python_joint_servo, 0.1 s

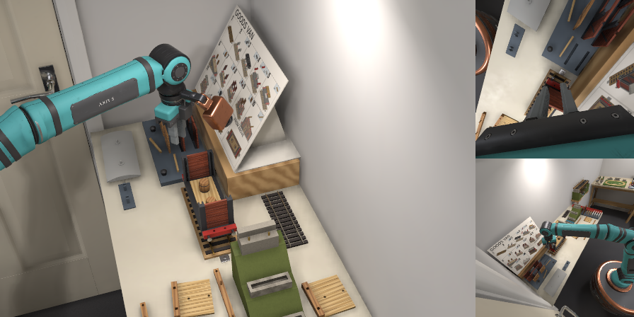R joints -11 16 75 0 89 70, 810 142 182, 0 0 -100, 86 51 0, 23. Base. Camera 353 -1095 1243, 34 67 -66, 87 -48 -4
arm.servo_j([-0.189, 0.285, 1.309, -0.003, 1.546, 1.222])
arm.gripper.move(0.023)
base.move(0.000, 0.000, 0.000)

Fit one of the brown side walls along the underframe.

arm.servo_j([-0.265, 0.347, 1.227, -0.003, 1.569, 1.526])
